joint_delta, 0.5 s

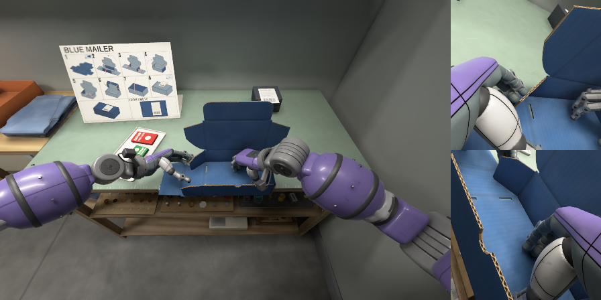R joints 58 38 -55 111 38 -61 17, 467 -62 17, 1 0 -100, 76 65 0, 62, tips 15 8 124, 21 84 125, 4 85 125, -12 86 121. L joints 62 59 -67 99 109 -20 27, 473 114 50, -16 -87 -47, -97 5 24, 77, tips 15 -2 125, 21 -94 125, 4 -92 125, -13 -93 122. Torso joints 440. Base. Head 0 50. Camera 159 0 519, 64 0 -77, 0 -100 0

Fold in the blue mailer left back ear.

R497498496492497502498503t500500500i500503500m500503501r500500500 L580479416539373470735498t500500500i500504501m500501500r500500500 B500500500
